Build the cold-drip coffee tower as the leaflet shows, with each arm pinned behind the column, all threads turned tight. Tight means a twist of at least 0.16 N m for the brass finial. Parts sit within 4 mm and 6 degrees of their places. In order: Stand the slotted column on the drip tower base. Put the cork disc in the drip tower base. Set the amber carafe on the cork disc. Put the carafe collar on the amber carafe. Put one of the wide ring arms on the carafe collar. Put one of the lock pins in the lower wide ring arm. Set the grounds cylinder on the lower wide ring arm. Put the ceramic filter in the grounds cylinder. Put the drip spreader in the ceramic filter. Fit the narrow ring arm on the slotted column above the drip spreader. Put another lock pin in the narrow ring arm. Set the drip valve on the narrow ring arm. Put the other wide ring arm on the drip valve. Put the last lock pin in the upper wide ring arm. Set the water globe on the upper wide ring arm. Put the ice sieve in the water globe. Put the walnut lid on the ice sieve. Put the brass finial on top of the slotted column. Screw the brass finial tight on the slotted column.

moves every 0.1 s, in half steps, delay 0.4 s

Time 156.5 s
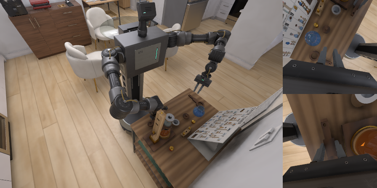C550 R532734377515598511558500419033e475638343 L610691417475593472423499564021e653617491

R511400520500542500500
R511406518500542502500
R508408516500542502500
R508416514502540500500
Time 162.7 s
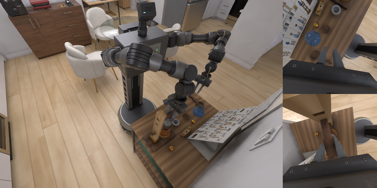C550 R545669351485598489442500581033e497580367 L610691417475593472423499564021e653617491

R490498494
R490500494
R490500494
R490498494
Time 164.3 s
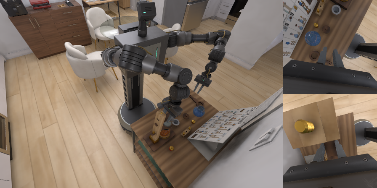C550 R537669346485598489442500581033e490579363 L610691417475593472423499564021e653617491

R490498492
R490498492
R490498494
R490498494
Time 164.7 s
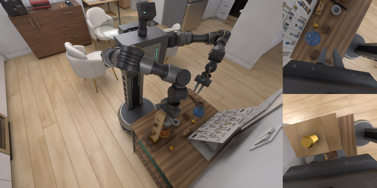C550 R535669344485598489442500581033e488579362 L610691417475593472423499564021e653617491

R492498496
R494498496
R496498498
hold
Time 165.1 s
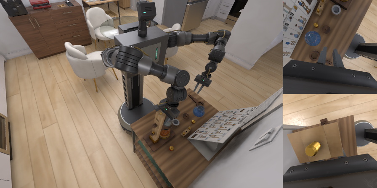C550 R533669343485598490442500582033e486579361 L610691417475593472423499564021e653617491

hold
R502498502
R506500506498500500512
R506500506
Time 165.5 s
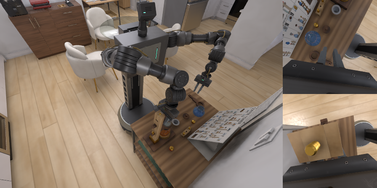C550 R532669342486598490442500581033e485579361 L610691417475593472423499564021e653617492

R504500504
hold
hold
hold
hold
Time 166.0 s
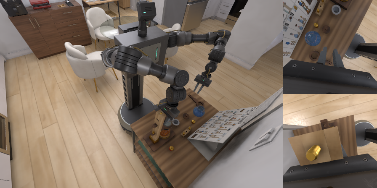C550 R533669343486598489442501581044e486579361 L610691417475593472423499564021e653617491

hold
R502478506e504482516
R506458514500496500484
R507452536500486500500
R506464560502474500500
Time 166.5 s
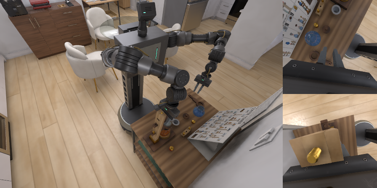C550 R533669343486598489442501581045e486579361 L610691417475593472423499564021e653617491

R504476576502466500500
R505482584502460498500
R505486586502460498500
R507488584502460500500
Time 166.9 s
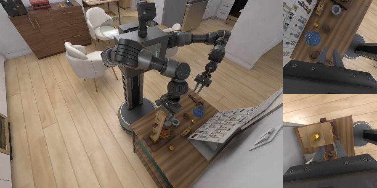C550 R534663346486598488439501579036e486574365 L610691417475593472423499564021e653617491

R508494578500460502500
R512500568498460502500e517480528
R518508555496460502500
R521514541494462502500
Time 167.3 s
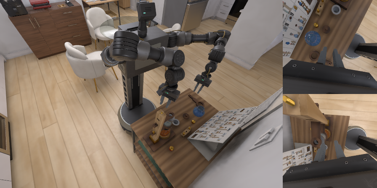C550 R535659364491599486418501558029e484568368 L610691417475593472423499564021e653617491

R525524525492462502500
R530532511488462502500
R536538497484462502500
R540544489482464503500
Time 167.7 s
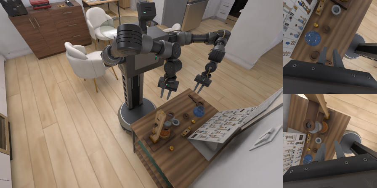C550 R538659376493598482407500536029e487564374 L610691417475593472423499564021e653617491

R543550479480466501500
R545552473480466499500e551530518
R549558471478466497500
R555560470476468495500
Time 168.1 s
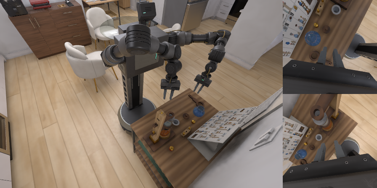C550 R545666379498596471400500506029e496567378 L610691417475593472423499564021e653617491

R563568470476468493500e556578492
R569574468474470493500e553604476
R573582468474474491500e551620476
R575584468472476489500e550622489
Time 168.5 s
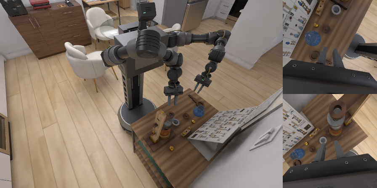C550 R554677374507590458402500483029e506573382 L610691417475593472423499564021e653617491

R577584472474480489500e546626497
R577584476474484487500e538628501
R577584476476488487500e530634505
R575582476478492487500e520636507
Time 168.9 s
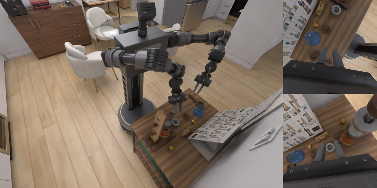C550 R567690368519583447406500465029e517592380 L610691417475593472423499564021e653617491

R567576478480494489500e510628510
R555564482482496491500e506606516
R542550487486498492500e502580514
R530534491490498492500e496560508
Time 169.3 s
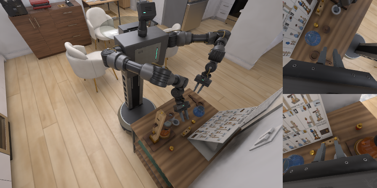C550 R582707364532570437411499454029e525617380 L610691417475593472423499564021e653617491

R516518494
hold
hold
hold
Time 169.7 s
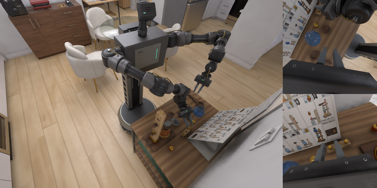C550 R594721360538560430412499452029e527639383 L610691417475593472423499564021e653617491

hold
hold
hold
R500518500e496520500
R502534498e490540500
